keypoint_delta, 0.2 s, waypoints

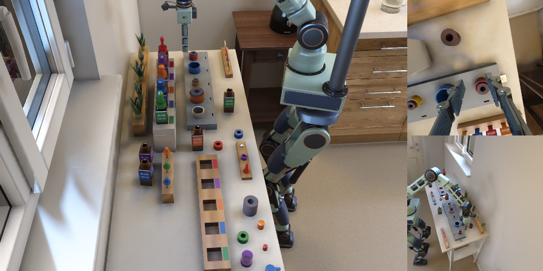R -78 955 1565, -1 100 0, -7 0 100, 46. Base. Camera 1067, 0 69 72, 100 0 0

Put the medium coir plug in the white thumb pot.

R454501482502500492502500508
